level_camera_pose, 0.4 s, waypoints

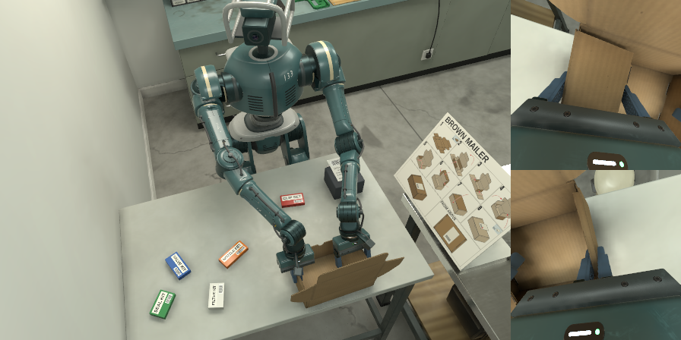R 44 1233 584, 5 97 -23, -96 -1 -28, 8. L 232 1233 620, 11 90 -41, -95 -2 -32, 89. Base. Camera 1284, -6 76 65, 100 8 0
R511808396505597477404499472008 L558808405511590459405498468089 B500500500

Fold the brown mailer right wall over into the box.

R511813395507595468404497471009 L558809405511591459405497468088
